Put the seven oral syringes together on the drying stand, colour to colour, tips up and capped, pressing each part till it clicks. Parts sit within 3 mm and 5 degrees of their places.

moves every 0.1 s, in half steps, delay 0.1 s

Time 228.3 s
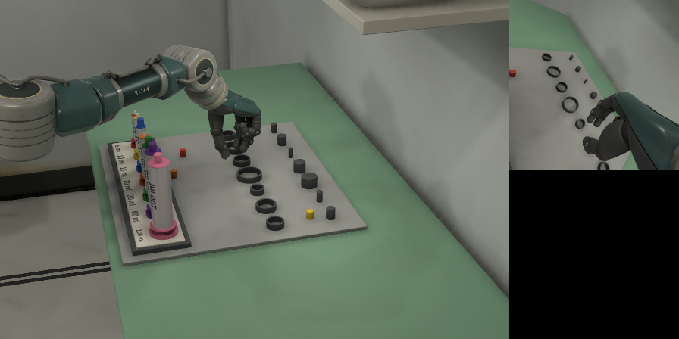C527 R491671600502600502571497571024t515528624i524566625m507566625r490540566l478540559e414618523

R593526455497494501500e536514544
R592530455
R589536456498496499500
R579544458
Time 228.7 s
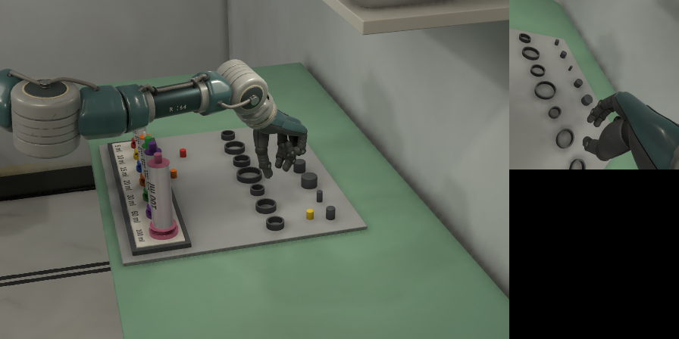C527 R510677590500600501568499573024t515528624i524566625m507566625r490540566l478540559e421621532

R570548465
R543546477498500499500
R522536490
R504520495
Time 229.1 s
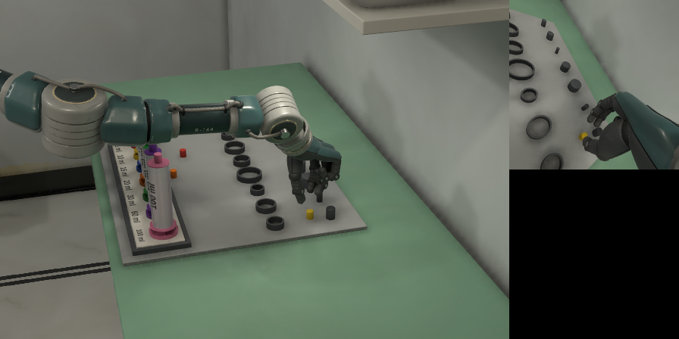C527 R522686584500600501567499574024t515528624i524566625m507566625r490540566l478540559e428627545

hold
hold
hold
hold
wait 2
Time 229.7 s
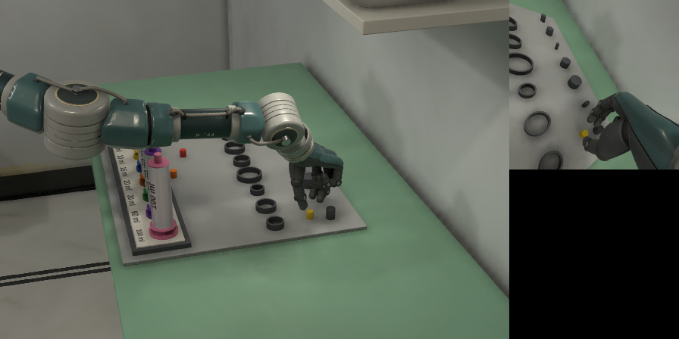C527 R522688583500600500567499574024t515528624i524566625m507566625r490540566l478540559e429629546

R497496503
hold
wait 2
R497506501
R496512500
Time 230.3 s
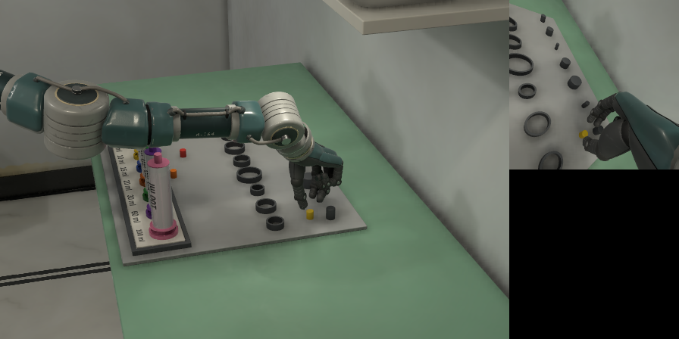C527 R522688583501600500567499574024t515528624i524566625m507566625r490540566l478540559e429629546

R496522500
R497524501
R497522501
R497516503
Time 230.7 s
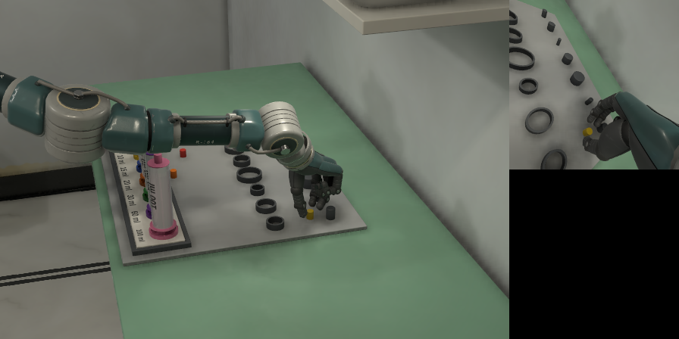C527 R522693583500600500567499574024t515528624i524566625m507566625r490540566l478540559e429631547

hold
R497502503
hold
Rt500505500i500495500m500495500
hold
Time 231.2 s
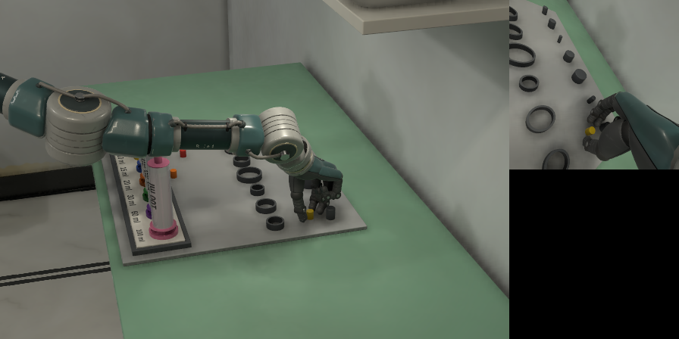C527 R522694583501600500567499574023t515528624i524565625m507566625r490540566l478540559e429632548

Rt500505500i500495500m500495500
Rt500505500i500495500m500495500
Rt500505500i500495500m500495500
Rt500505500i500495500m500495500
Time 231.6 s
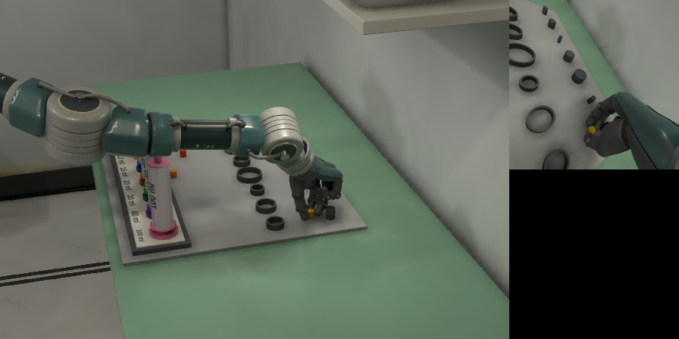C527 R522694583500600500567499574010t515534625i524559625m507559625r490540566l478540559e429632548

Rt499500500i500495500m500499500
Rt500504499i499498500m500498499
Rt501509497i499498498m499496498r500501498l501500499
Rt501513496i499497498m499495498r500500497l501500497
